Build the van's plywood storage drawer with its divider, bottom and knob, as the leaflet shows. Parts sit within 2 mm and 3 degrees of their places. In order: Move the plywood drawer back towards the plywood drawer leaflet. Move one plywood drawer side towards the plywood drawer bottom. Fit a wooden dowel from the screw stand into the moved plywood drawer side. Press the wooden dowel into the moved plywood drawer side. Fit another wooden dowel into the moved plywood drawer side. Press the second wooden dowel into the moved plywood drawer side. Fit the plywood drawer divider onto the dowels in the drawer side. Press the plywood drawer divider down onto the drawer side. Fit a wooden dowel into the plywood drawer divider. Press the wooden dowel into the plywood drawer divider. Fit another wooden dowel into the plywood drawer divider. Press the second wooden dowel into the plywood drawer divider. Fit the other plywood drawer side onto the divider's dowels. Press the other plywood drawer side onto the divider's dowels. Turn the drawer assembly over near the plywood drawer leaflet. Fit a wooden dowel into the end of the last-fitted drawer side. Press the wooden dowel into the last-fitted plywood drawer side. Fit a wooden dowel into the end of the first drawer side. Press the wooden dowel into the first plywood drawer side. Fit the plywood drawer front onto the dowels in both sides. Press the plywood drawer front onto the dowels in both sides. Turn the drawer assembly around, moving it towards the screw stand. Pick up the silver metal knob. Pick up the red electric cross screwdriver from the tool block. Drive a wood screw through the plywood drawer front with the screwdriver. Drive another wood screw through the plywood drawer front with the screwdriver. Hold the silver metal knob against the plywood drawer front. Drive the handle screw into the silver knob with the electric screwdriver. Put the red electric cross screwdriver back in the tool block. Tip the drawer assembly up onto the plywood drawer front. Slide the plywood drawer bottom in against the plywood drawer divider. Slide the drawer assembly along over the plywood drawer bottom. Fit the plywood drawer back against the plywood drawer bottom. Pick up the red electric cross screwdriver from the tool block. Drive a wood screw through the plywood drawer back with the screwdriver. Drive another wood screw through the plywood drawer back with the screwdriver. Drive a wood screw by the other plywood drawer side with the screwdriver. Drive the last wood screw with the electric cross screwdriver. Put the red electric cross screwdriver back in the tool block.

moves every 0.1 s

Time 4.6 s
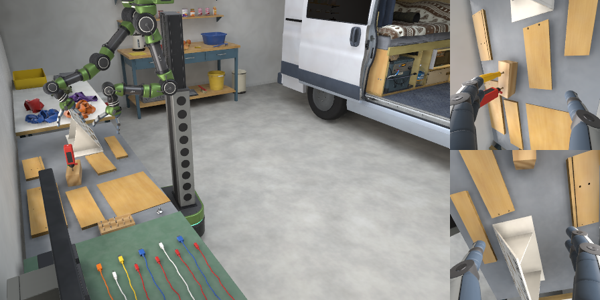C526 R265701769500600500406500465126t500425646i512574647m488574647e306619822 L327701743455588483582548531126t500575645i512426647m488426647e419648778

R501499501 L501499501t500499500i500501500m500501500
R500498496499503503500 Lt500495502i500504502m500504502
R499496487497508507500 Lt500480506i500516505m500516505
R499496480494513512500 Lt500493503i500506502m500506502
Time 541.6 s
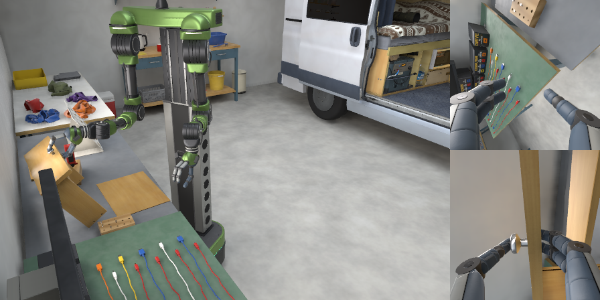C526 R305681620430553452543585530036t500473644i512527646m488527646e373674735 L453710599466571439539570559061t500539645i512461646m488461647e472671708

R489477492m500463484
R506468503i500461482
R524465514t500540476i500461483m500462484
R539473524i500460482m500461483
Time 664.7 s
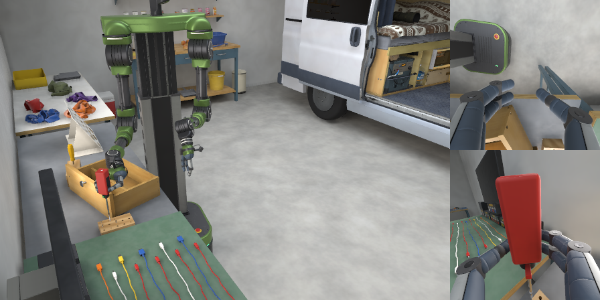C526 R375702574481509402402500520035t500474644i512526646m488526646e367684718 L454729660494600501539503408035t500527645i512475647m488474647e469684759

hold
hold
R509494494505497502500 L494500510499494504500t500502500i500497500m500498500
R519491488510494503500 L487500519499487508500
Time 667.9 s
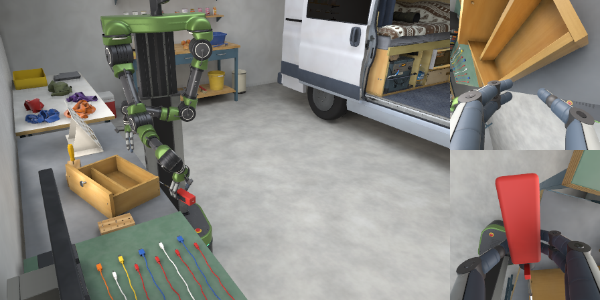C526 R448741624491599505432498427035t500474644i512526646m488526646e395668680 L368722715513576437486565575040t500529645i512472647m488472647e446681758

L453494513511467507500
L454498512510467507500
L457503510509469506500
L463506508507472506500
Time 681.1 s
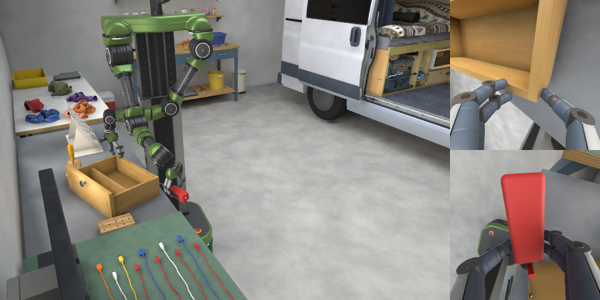C526 R440741631495600504432499427034t500476643i512528647m488528647e387675690 L346736720532588466434547559048t500533646i512464647m488472647e422671751

Lt500482496i500531494
Li500532493m500500499
Lt500481495i500534492
Lt500480495i500535492
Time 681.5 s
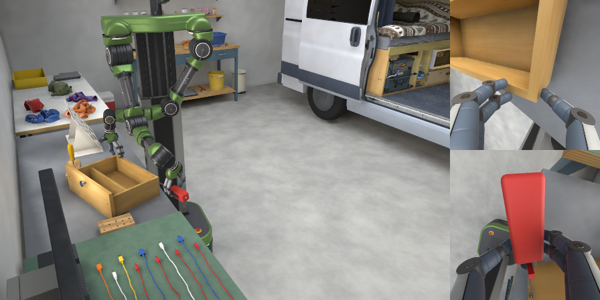C526 R440741631495600504432499427034t500476643i512528647m488528647e387675690 L346736720532588465434547559047t500532646i512464647m488472646e422671751

Li500537491
Lt500479495i500538491m500500501
Li500539490
Lt500478495i500541489
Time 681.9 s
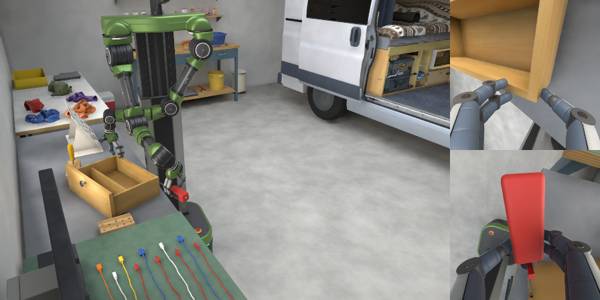C526 R440741631495600504432499427034t500476643i512528647m488528647e387675690 L346736720532588465434547558047t500532646i512464647m488472647e422671751

Lt500478494i500542488
Lt500477494i500543487
hold
Lt500476493i500543486
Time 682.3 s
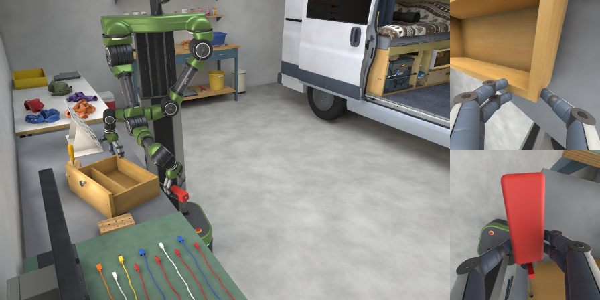C526 R440741631495600504432499427034t500476643i512528647m488528647e387676690 L346736720533588465434548558047t500532646i512464648m488472647e422671751

R494502506 Lt500475493
hold
Lt500474493i500544485
R494502507 Lt500474492
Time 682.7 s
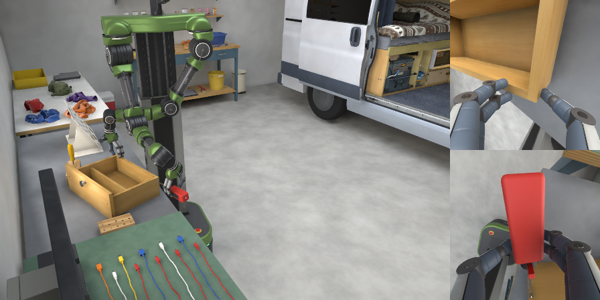C526 R440741631495600504432499427034t500476643i512528647m488528647e387676690 L346736720533588465434548558047t500532646i512464647m488472647e422671751

R493502507 Lt500473492i500545484
hold
Lt500472492i500545483
R493501508 L509512498t500472491
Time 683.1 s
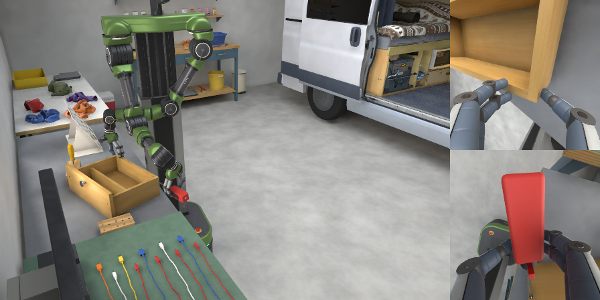C526 R440741631495600504432499427034t500476643i512528647m488528647e387676690 L346736720533588465434548558046t500532646i512465647m488472647e422671751

Lt500471491i500545483
R492502508
R492502508 Lt500470490i500542484
R492502508
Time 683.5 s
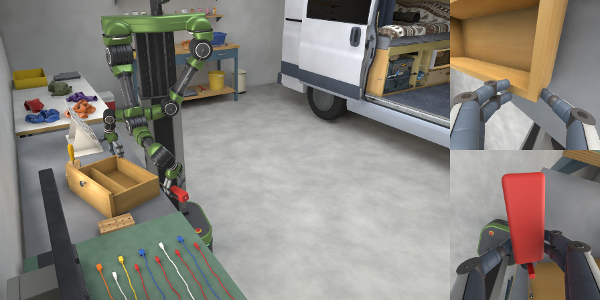C526 R440741631495600504432499427034t500477643i512528647m488528647e387676690 L346736720533588465434548558045t500532646i512468646m488472647e422671751

R492502509 Lt500469490i500541485
R491502509
hold
R491502509 Li500541486
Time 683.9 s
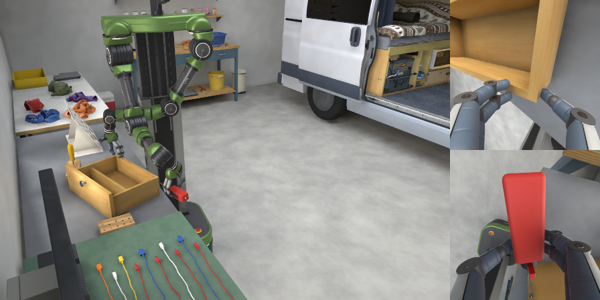C526 R439741632495600504432499427034t500477642i512529647m488528647e386676691 L346736720533588465434548558045t500532646i512468646m488472647e422671751

R491502509 Lt500469489
R491502509
R491502509 L510513497i500540487
R490502510 Lt500468489
